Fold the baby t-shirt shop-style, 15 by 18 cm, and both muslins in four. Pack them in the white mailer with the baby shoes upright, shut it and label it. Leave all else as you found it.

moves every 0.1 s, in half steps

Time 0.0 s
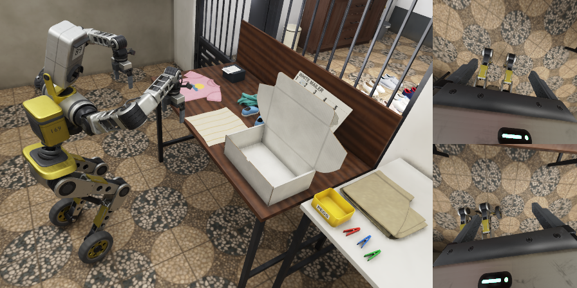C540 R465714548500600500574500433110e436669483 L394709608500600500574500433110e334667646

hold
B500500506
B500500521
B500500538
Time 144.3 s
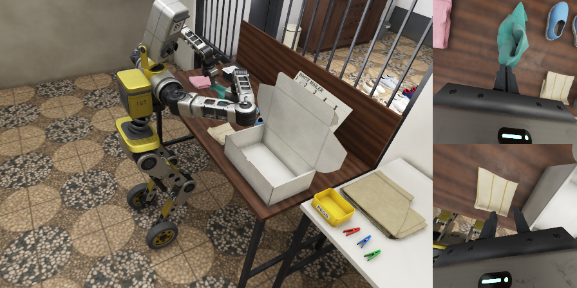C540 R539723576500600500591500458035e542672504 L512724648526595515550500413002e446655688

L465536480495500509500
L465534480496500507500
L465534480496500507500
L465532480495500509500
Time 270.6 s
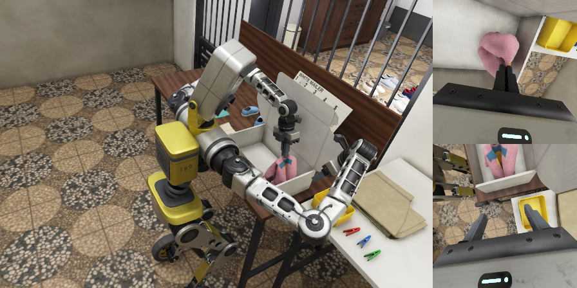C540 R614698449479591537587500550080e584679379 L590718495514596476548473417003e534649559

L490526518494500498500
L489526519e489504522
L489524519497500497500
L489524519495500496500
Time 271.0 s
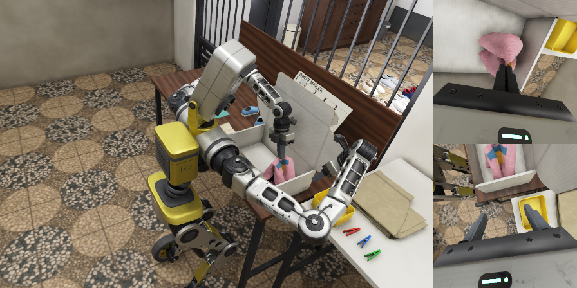C540 R614698449479591537587500550080e584679379 L588723499516595473548469418003e532651564

L489526519494500498500
L490526518496500499500
L490526518497500497500
L489526519497500497500
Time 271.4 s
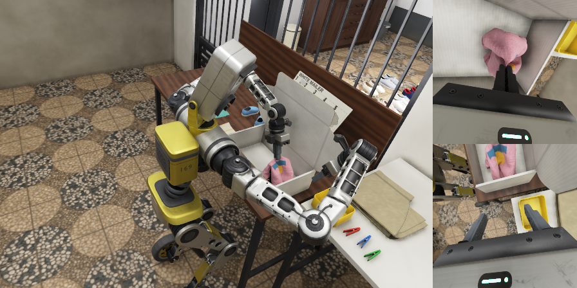C540 R614698449479591537587500550080e584679379 L586729502517594470547466419003e530654570

L489526519496500499500
L489526519494500498500
L490524518495500496500
L489524519497500497500
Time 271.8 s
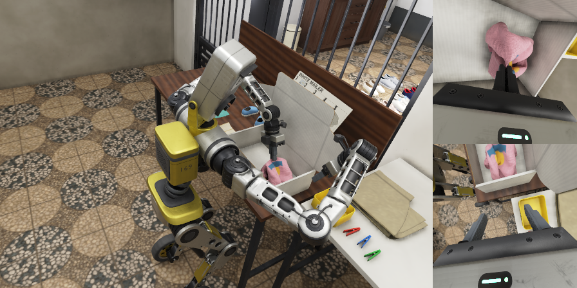C540 R614698449479591536587500550080e584679379 L583735507519592467546462420003e527657575

L489526519496500499500
L490526518494500498500e488508516
L489526519e488510516
L489524519497500497500e486514519
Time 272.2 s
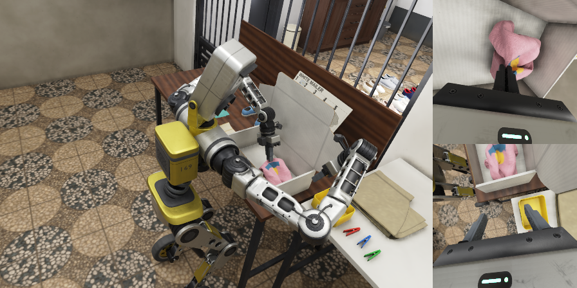C540 R614698449479591537587500550080e584679379 L581740511521591464545458421003e525660579

L489526519494498498500
L490526518494500498500
L491526516493500496500
L491524516494500495500
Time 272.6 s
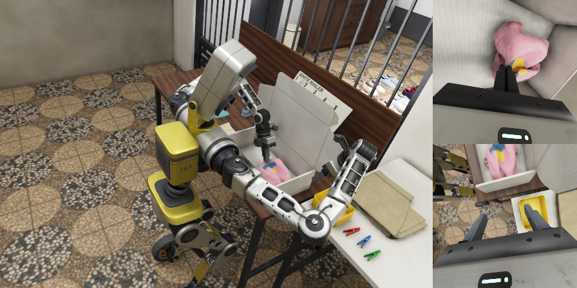C540 R614698449479591536587500550080e584679379 L578746515523589461545455423003e521664583

L490524518493500496500
L490524518493500496500
L490526518493500496500
L491526516494500495500
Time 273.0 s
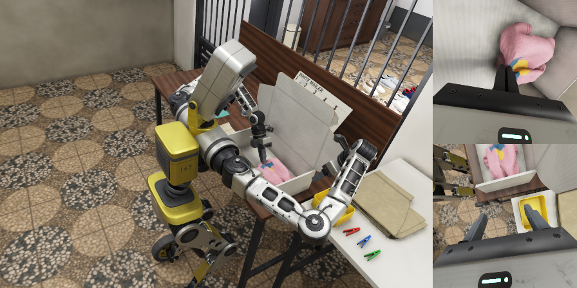C540 R614698449479591537587500550080e584679379 L576752519526586455543448426003e517670588

L493524515495500496500
L495514509496500499500
L499504504
hold
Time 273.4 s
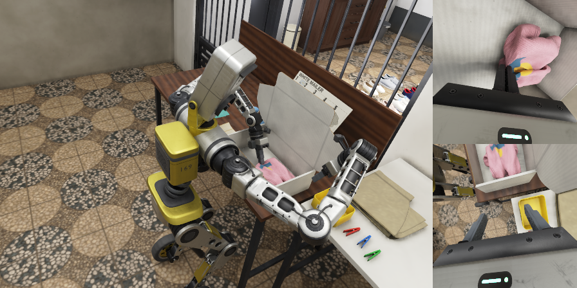C540 R614698449479591536587500550080e584679379 L575755521527584453542445428003e514673590

hold
hold
L505486491504500501500
L511472481509500505500e525460477
L514466475510500506500
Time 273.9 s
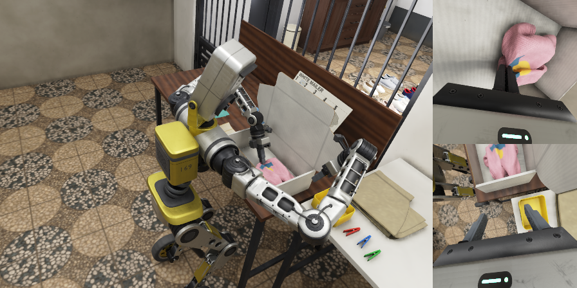C540 R614698449479591536587500550080e584679379 L576752519526585455543448426003e517669588

L512466476509500505500
L511466478509500505500
L513466479509500505500
L513466479507500504500
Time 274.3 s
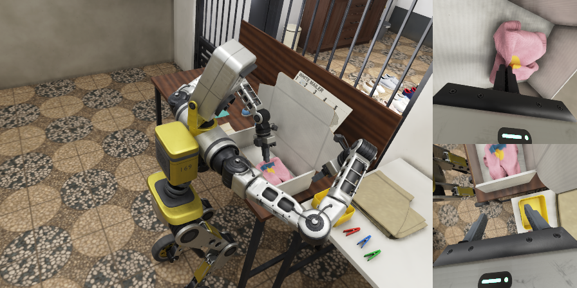C540 R614698449479591536587500550080e584679379 L579745514522590461545455423003e522663582

L511464481506500502500
L510464479505500504500
L511464481506500502500
L511466481506500502500
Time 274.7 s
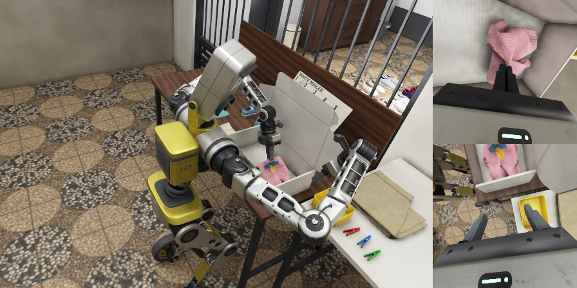C540 R614698449479591536587500550080e584679379 L581737510520592465546460421003e525658577

L511466481507500504500
L511464481505500504500
L511464481505500504500e511476475
L511464481506500502500
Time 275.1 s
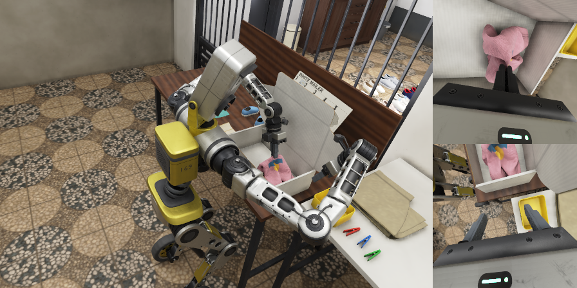C540 R614698449479591536587500550080e584679379 L584730506518593469547464420003e528653572

L511466481506500502500
L511466481505500504500
L511464481506500502500
L510464479506500502500
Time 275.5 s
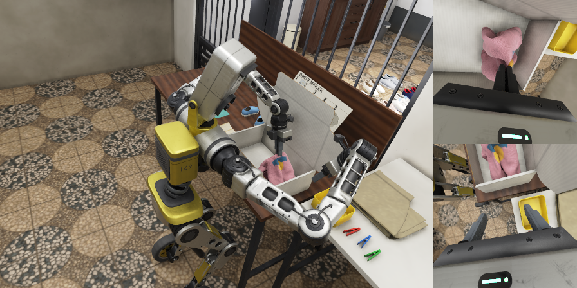C540 R614698449479591536587500550080e584679379 L586721501516595474548469418003e530649566

L509464484506502502500
L504464495506508502500
L498464506507514501500
L495464509508516499500
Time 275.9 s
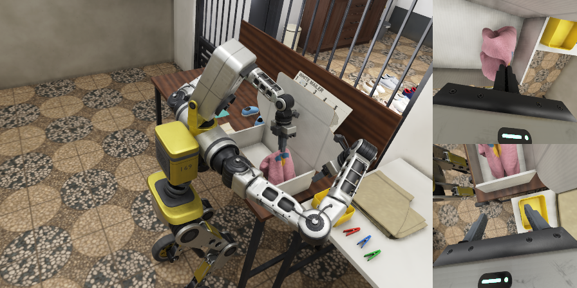C540 R614698449479591536587500550080e584679379 L587714500513596477545474415003e531647563

L494464510508516499500e491480492
L494464510507516501500
L494464510507516501500
L496462510508516499500
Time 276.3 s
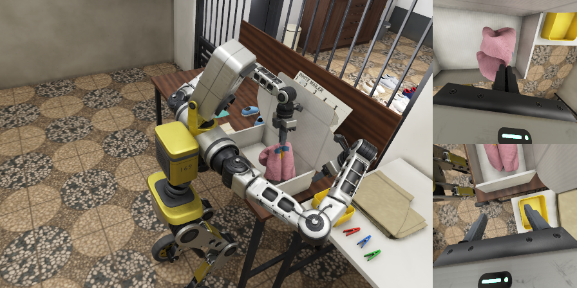C540 R614698449479591536587500550080e584679379 L586706502510598481534479408003e529643562

R499500502 L494464510508518499500
R492498512503500503500 L491478513508524499500
R485496524506500502500 L488490516508530499500
R484496528506500502500 L486496519508534499500
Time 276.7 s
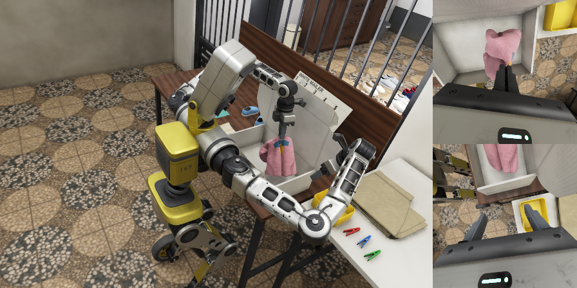C540 R612697452478590538587500550080e584679379 L584700505508599486515485402003e528642563

R484496528505500504500 L486496519507534498500e492500512
R485496529506500505500 L487496518507534498500e491498511
R484496528507500504500 L487494518508534499500e494500510
R484496528506500502500 L486494517508534499500e494502510
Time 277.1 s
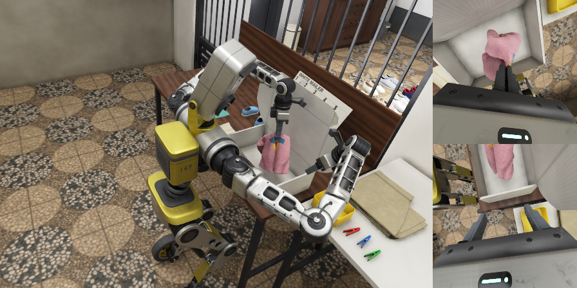C540 R609697457476588542587500550080e586679380 L581699509506599490492490401003e526642565

R484496528506500502500 L486496519506534500500e492502512
R484494528507500504500 L486496519506534500500
R484494528506500505500 L487494518507534498500
R484496528505500504500e506496508 L487494518507534498500
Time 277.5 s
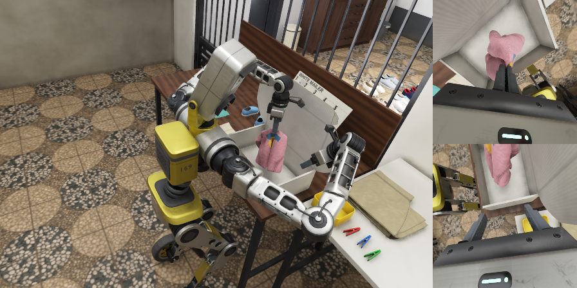C540 R605695464473585546587500550080e587679382 L578698513505600494464496407003e525643568

R484496528506500502500e505492507 L487496521507532498500
R484494528506500502500 L486496519508532499500
R484496528507500504500 L487494518508534499500
R485496529507500504500 L487494518507534498500
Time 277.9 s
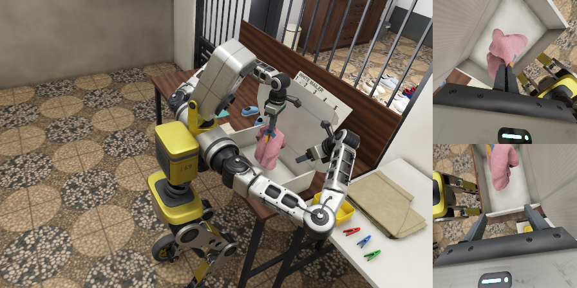C540 R601694470471582550587500550080e588678384 L575697517505600498441502419003e523643571

R484496528506500502500 L487496518507534498500
R482496530506500502500 L487496518507534498500
R484496528506498505500 L487494518507534498500
R484494528506500505500 L489494519508534499500e485496511
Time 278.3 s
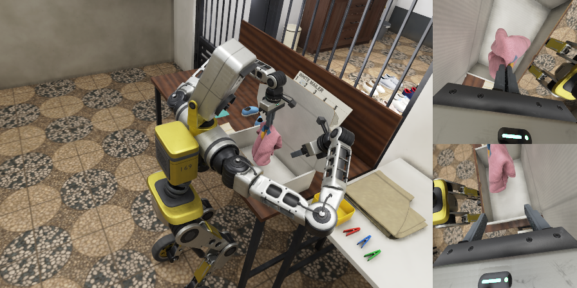C540 R598694477469579553586500550080e590679386 L572695521507600502422506437003e520644574

R485494527506500502500 L490496518508530499500
R491496516504500501500 L492496509504518498500
L497498503500506500500
R500500500 L500500500
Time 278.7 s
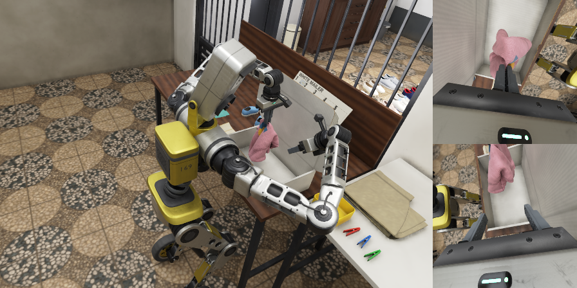C540 R596693481468577556586500550080e591679387 L570695524508600505414509450003e518644575

hold
hold
hold
hold
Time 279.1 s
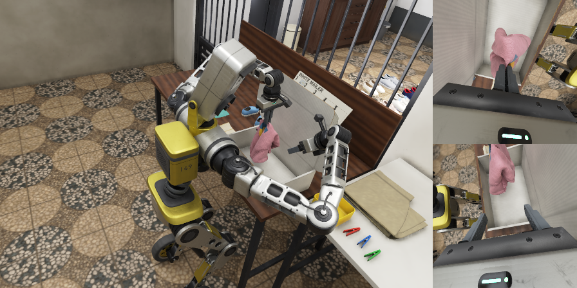C540 R596693481468577556586500550080e591679387 L570695524507600504414509450003e519644575

hold
hold
hold
hold
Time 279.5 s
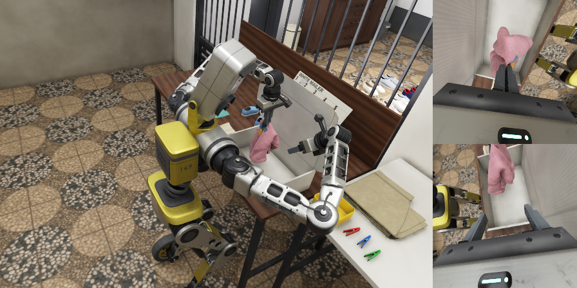C540 R596693480468577556586500550080e591679387 L570695524507600504414509450003e519644575

hold
hold
hold
hold
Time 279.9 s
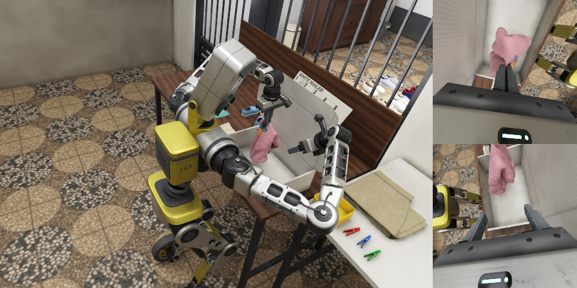C540 R596693480468577556586500550080e591679387 L571695524507600504414509450003e519644575

hold
hold
hold
hold
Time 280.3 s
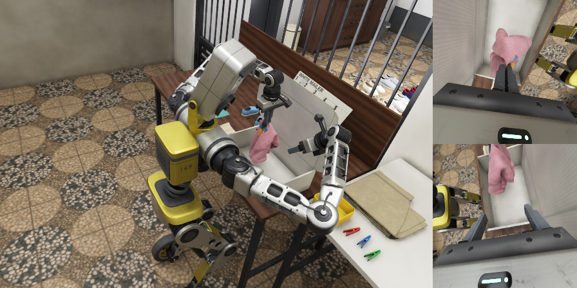C540 R596693480468577556586500550080e591679387 L570695524507600504414509450003e519644575

hold
hold
hold
hold
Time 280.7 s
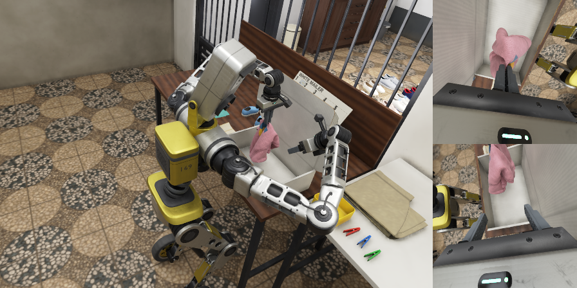C540 R596693480468577556586500550080e591679387 L570695524507600504414509450003e519644575

hold
hold
hold
hold
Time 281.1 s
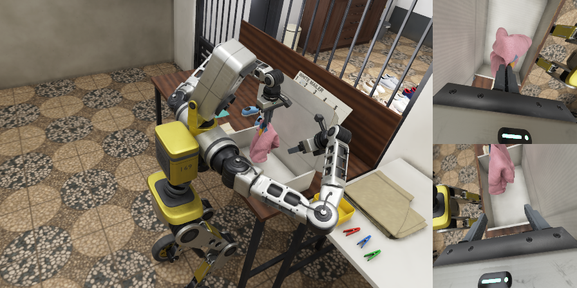C540 R596693480468577556586500550080e591679387 L571695524507600504414509450003e519644575

hold
hold
hold
hold
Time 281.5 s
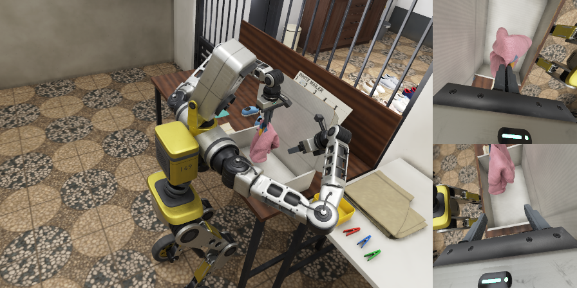C540 R596693480468577556586500550080e591679387 L571695524507600504414509450003e519644575

hold
hold
hold
hold
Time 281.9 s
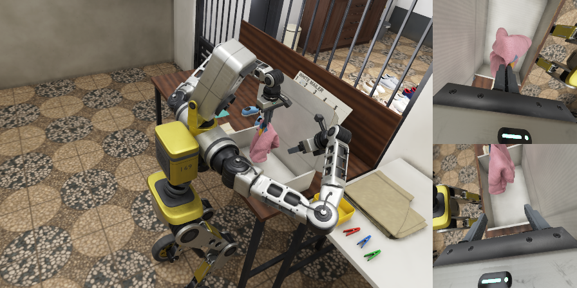C540 R596693480468577556586500550080e591679387 L571695524507600504414509450003e519644575

hold
hold
R489502522502500501500
R479502543503500503497
R474502552503500503500
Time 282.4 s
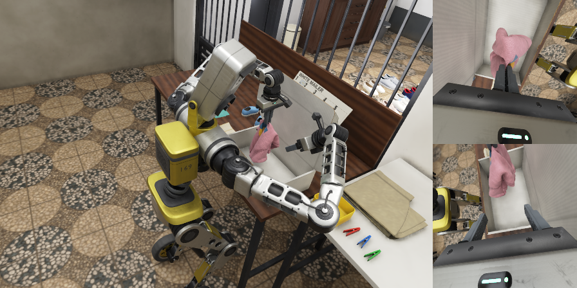C540 R593693485467576556586500550077e593679390 L570695524507600504414509450003e519644575

R474502552504500501500
R474502552504500501500e518494531
R477502551506500502496
R477502551
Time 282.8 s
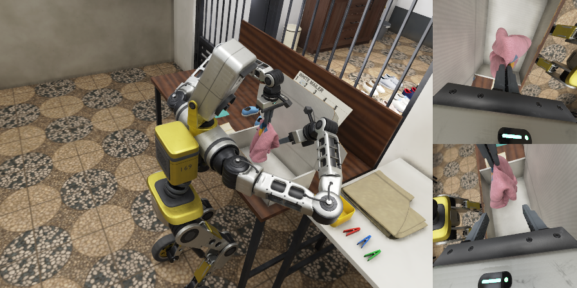C540 R588693496466573559586500550073e597678397 L570695524507600504414509450003e519644575

R475502550503500503500
R475502550505500504500
R477504548506500502500
R480510538
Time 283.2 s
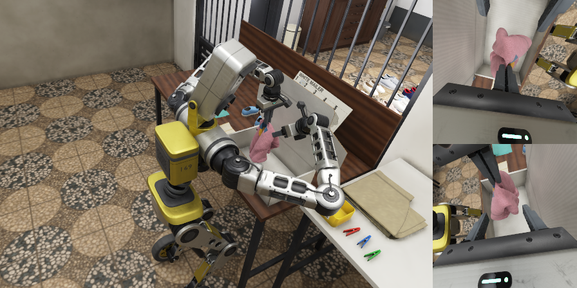C540 R583694506464571560586500550073e601679406 L570695524507600504414509450003e519644575

R485518527
R487524521
R489526519e504502514
R489524519e504500514
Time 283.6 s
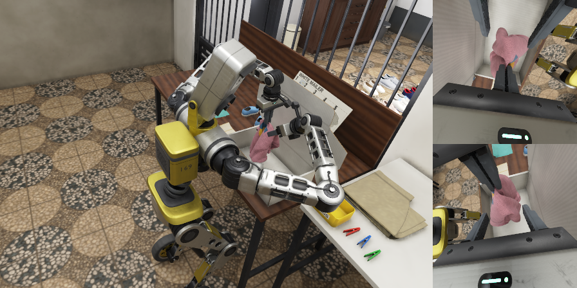C540 R579699513464571561586500550073e602680410 L571695524507600504414509450003e519644575

R489522519
R487524521
R489524519
R494514513
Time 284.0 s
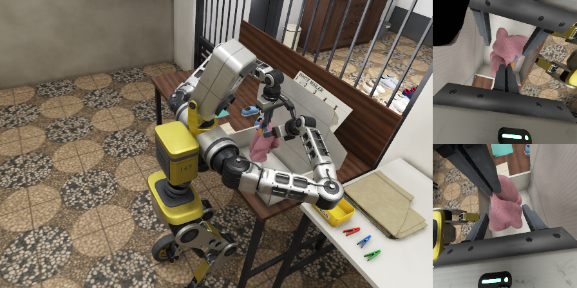C540 R577704517464571561586500550073e603681414 L570695524507600504414508450003e519644575

hold
hold
hold
R498504499500500500490
R497508500500500500482
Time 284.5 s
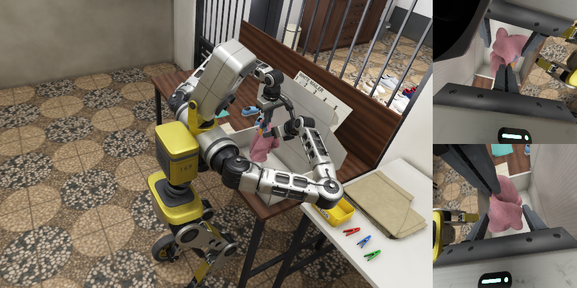C540 R576705518464571561586500550073e603682414 L571695524507600504414509450003e519644575

R496508502
R496508502
hold
hold
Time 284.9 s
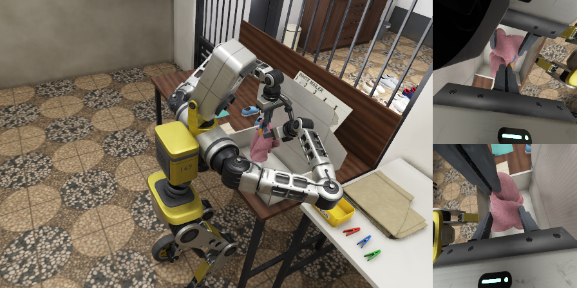C540 R576707518464571561586500550055e603683414 L570695524507600504414509450003e519644575

R500500500500500500490
R500500500500500500490
R500500500500500500494
hold
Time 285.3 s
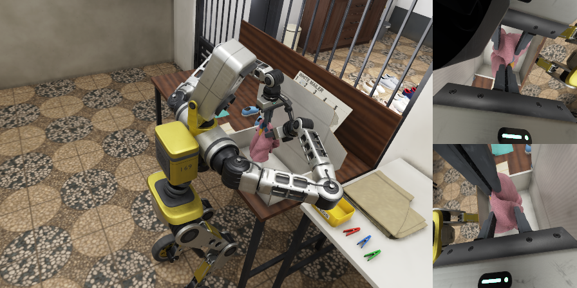C540 R576707518464571561586500550039e603683414 L571695524507600504414509450003e519644575

hold
hold
R500500500500500500490
R500500500500500500490
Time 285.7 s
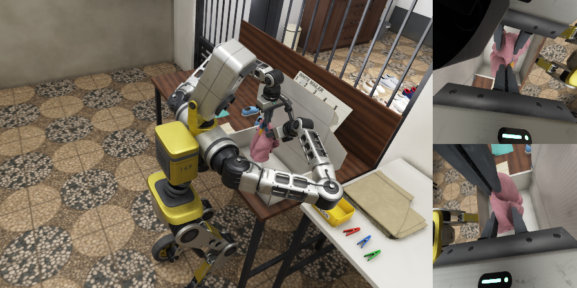C540 R576707518464571561586500550029e603683414 L571695524507600504414509450003e519644575

R500500500500500500495
hold
hold
hold
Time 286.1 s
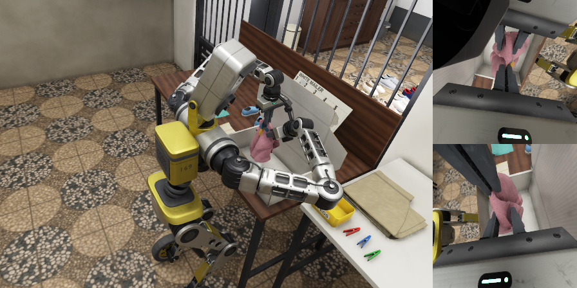C540 R576707518464571561586500550024e603683414 L570695524507600504414509450003e519644575

R500500500500500500492
hold
R500500500500500500492
hold
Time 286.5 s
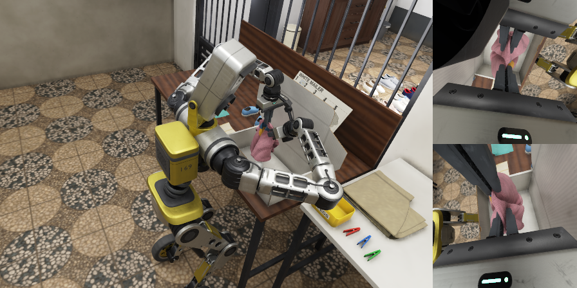C540 R576707518464571561586500550008e603683414 L571695524507600504414509450003e519644575

hold
hold
hold
hold
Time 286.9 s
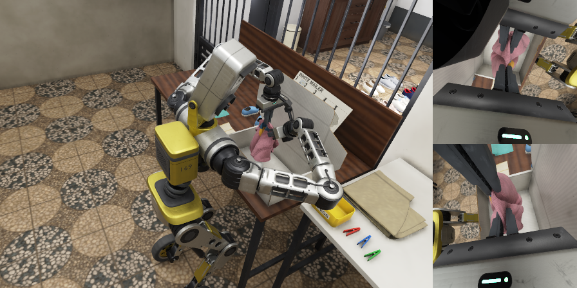C540 R576707518464571561586500550008e603683414 L571695524507600504414509450003e519644575

hold
hold
hold
hold
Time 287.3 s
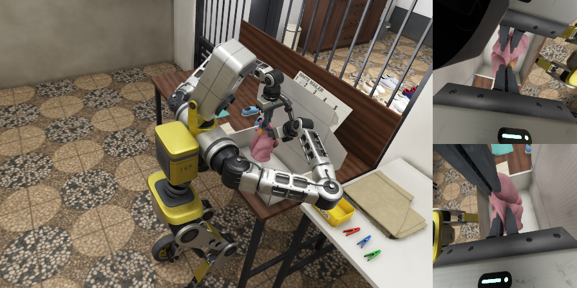C540 R576707518464571561586500550008e603683414 L571695524507600504414509450003e519644575

hold
hold
hold
hold
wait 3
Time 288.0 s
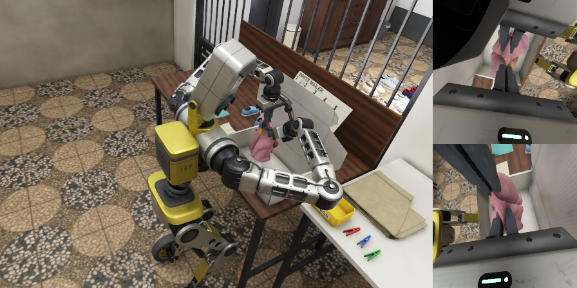C540 R576707518464571561586500550008e603683414 L571695524507600504414509450003e519644575

hold
hold
hold
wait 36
R504490493491500495500 L501494498487502494500
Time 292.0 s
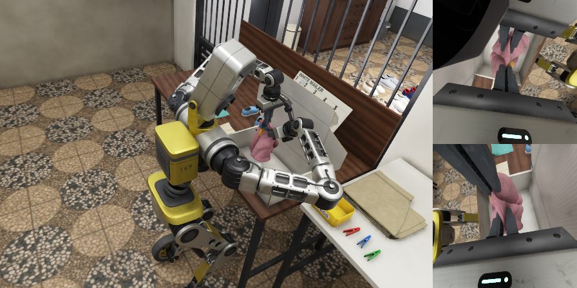C540 R576707518464571561586500550008e603683414 L571695524507600504414509450003e519644575

R507480485484502488500 L504490495474502488500
R507476485482502484500 L503488497468502485500
R509478484481502486500 L502488494471502485500
R510478482481500486500 L505488491471502485500
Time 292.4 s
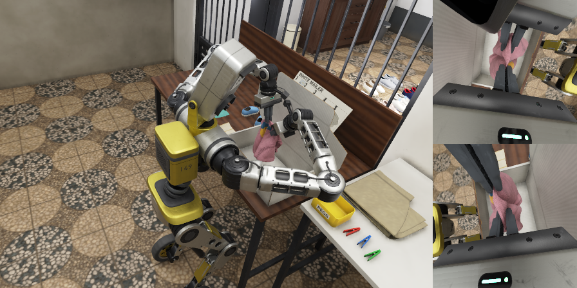C540 R577702515473581552587498549008e604675417 L571692523518597483414507449003e512650584

R509478481481500486500 L507488492468502485500
R507478482481500486500 L507490492468502485500e470532532
R509478484481502486500 L507492492469500487500e469530529
R510478482482502484500 L506492490469500487500e472534526
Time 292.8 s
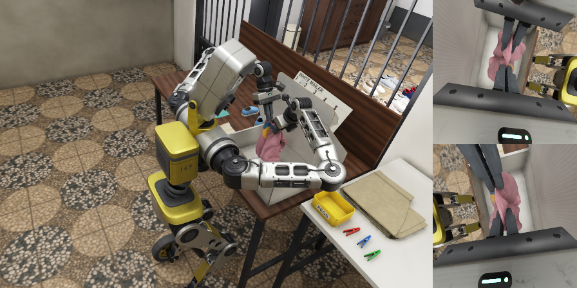C540 R579698511481589541587496550008e603668421 L572690521527589464414505449003e506657591

R510476482482500484500 L506490490469502487500
R510476482481500486500e493462518 L506492490469502487500
R509478481481502486500e490458518 L508492488468502485500
R507478482481502486500 L506492487468502485500
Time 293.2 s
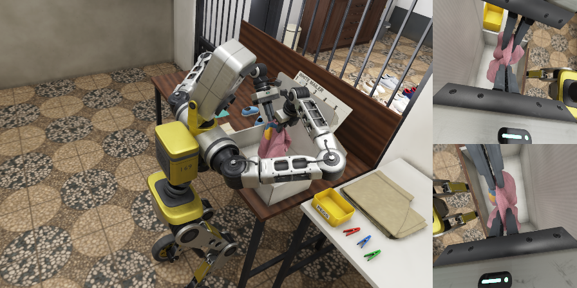C540 R581692507493596526586493550008e602659425 L574688518536573441414501449003e501666595

R509478484482500487500 L508492488472502486500
R506486490489500491500 L505496491482500493500
R501496496497500497495 L503500497494500498500
hold
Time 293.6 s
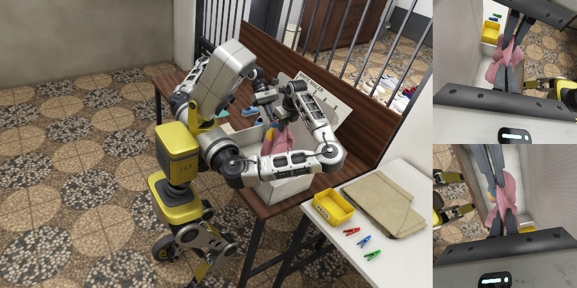C540 R582689504500598518586491550008e601655428 L575687516540561432414500450003e499671597

hold
hold
hold
hold
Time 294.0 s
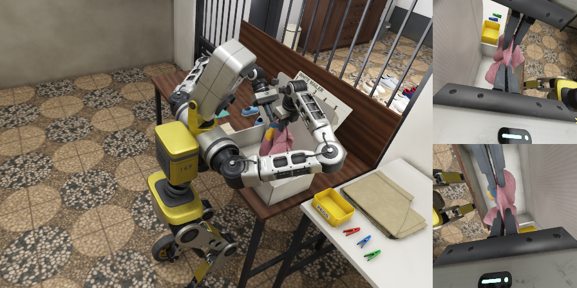C540 R582689504499598518586492550005e601655428 L575687516540562432414500450003e499671597

hold
hold
L500500500500500500512
hold
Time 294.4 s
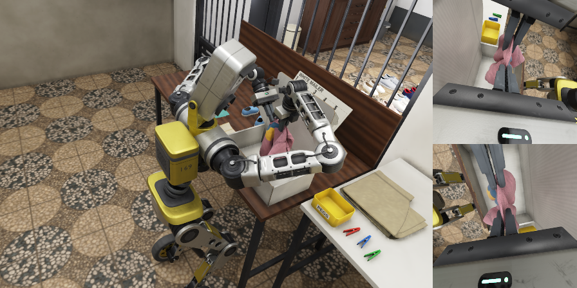C540 R582689504499598518586492550005e601655428 L575687516540562432414500450014e499671597

L500500500500500500516
hold
L500500500500500500530
L494508513493500496500
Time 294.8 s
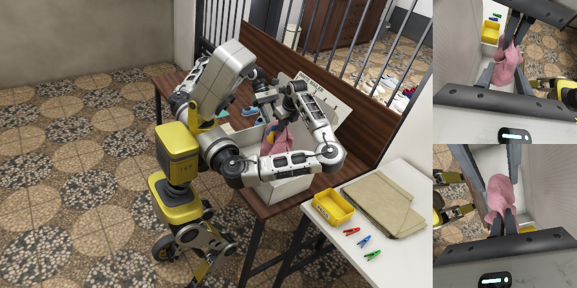C540 R582689504499598518586492550005e601655428 L575687516540562432414500450059e499671597

L486522535484500491509
L482540542484500491500
L486556528491500495508
L491564516498500499500e471526506
